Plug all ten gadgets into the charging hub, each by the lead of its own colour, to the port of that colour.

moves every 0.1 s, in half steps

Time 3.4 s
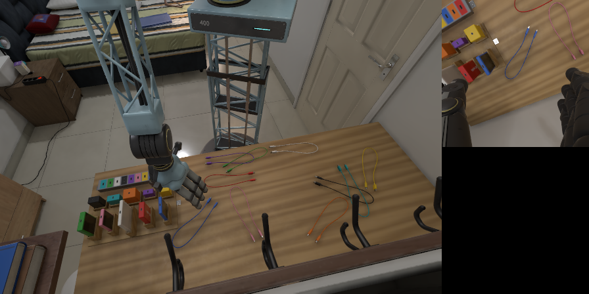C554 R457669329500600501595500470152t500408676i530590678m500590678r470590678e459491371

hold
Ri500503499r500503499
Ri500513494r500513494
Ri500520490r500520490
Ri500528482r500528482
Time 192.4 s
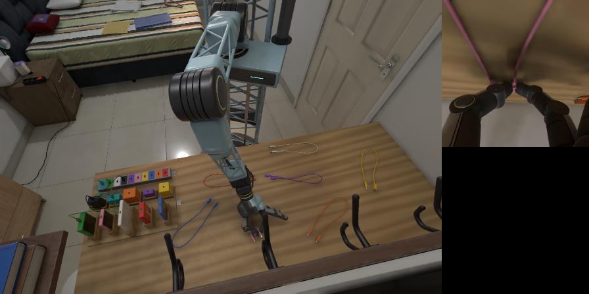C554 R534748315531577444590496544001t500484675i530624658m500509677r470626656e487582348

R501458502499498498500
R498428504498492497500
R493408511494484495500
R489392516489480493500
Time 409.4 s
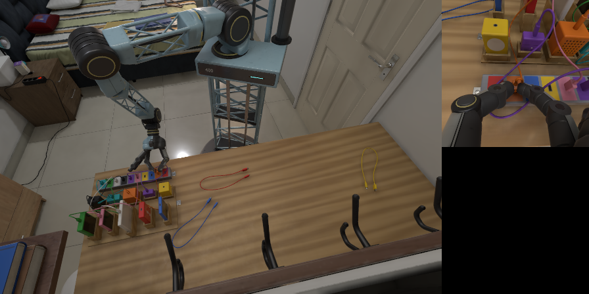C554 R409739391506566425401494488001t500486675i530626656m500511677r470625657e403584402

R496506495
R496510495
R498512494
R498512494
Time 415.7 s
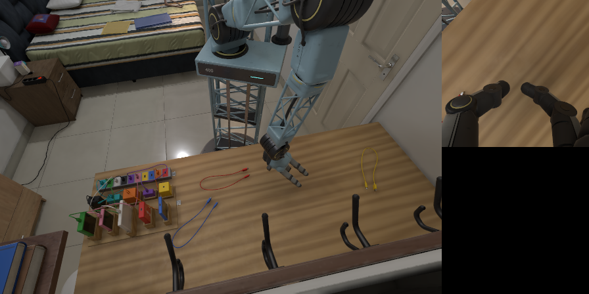C554 R563722381522595522580496440018t500479676i530625656m500519678r470625657e556540371

R605500492475466517500
R609500491474470515500
R612500492473478514500
R609500491471488512500
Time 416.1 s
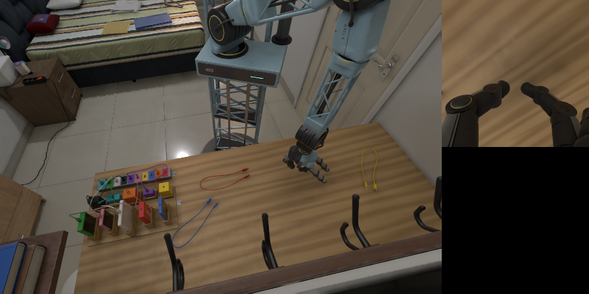C554 R586722379507600507591496459018t500479676i530625656m500519678r470625657e579538387

R588500493477496510500e565502558
R567500491482498506500e534504531
R559498492484498505500e504504502
R555498493485500507500e504506499
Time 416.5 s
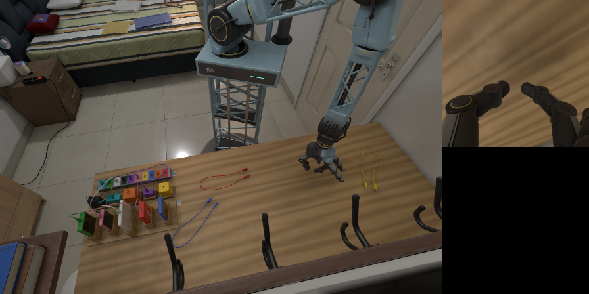C554 R602723377501600492593496463018t500478676i530625656m500519678r470625657e588539395

R577498488481500507500
R605502492475500510500
R583502496481500507500
R533500497
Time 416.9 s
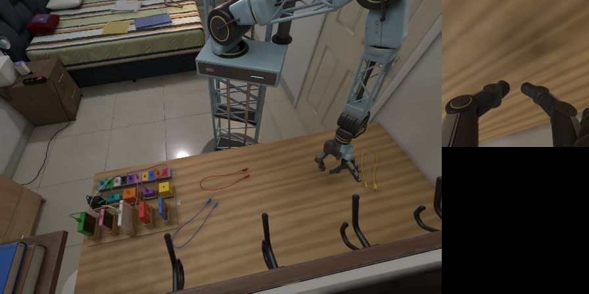C554 R620723376494597478593497463018t500478676i530625656m500519678r470625657e596543401

hold
hold
hold
hold
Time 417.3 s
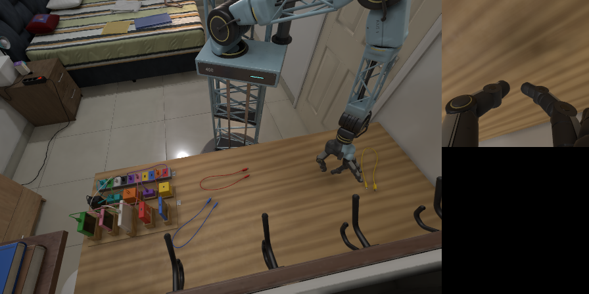C554 R620723375495597477593496463018t500478676i530625656m500519678r470625657e597543402

R549502495488500504500
R602504492475502510500
R630506495471502512500
R628504492473502511500e560566548
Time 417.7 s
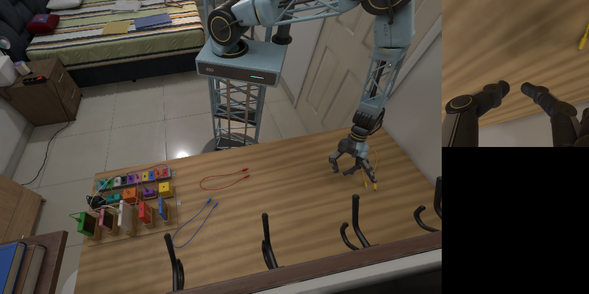C554 R638724374489593464593496463018t500478676i530625657m500519678r470625657e606551410

R623502489473500511500e555572546
R623504489475500510500
R625506492476500508500
R619506491476500508500
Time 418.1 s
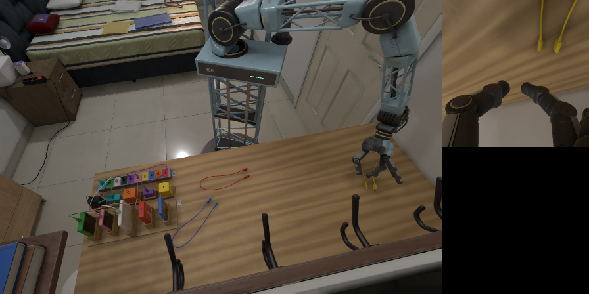C554 R664725371482584449593497462018t500478676i530625657m500519678r470625657e617568418

R604512490479500506500
R588520493484498505500
R555528493490498503500
R523532497
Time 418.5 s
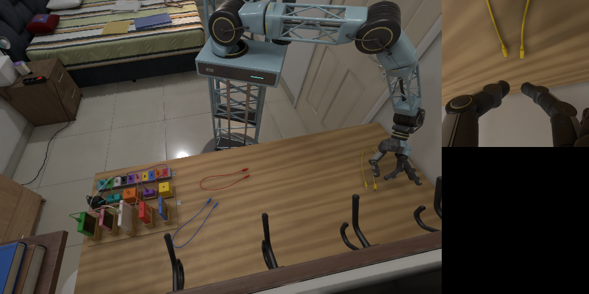C554 R682729369478577440593498463018t500478676i530625657m500519678r470625657e623587426

R506520498
hold
R501500502
hold
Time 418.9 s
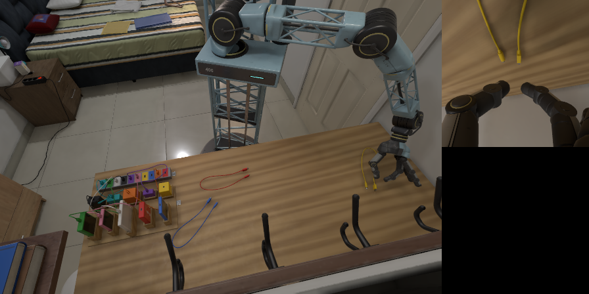C554 R683732369478577439593497463018t500478676i530625657m500519678r470625657e624591427

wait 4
R500498500
hold
hold
hold
R505526496499494498500
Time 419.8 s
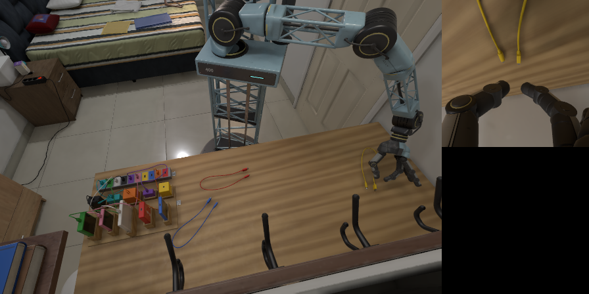C554 R683731369479577439593497463018t500478676i530625657m500519678r470625657e624591427

R509554493499488498500
R506568495500488500500e502562499
R504564495500492500500e496560495
R500550497500494500500
